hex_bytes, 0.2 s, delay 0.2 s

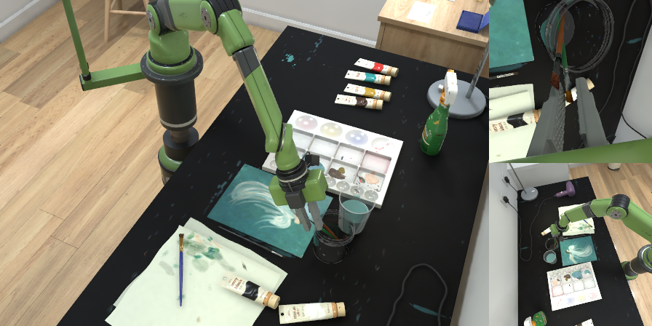R 154 933 669, 36 89 -29, 89 -42 -18, 16. Camera 1052, 0 73 68, 100 0 0

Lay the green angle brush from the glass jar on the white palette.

800800800800800800FEB
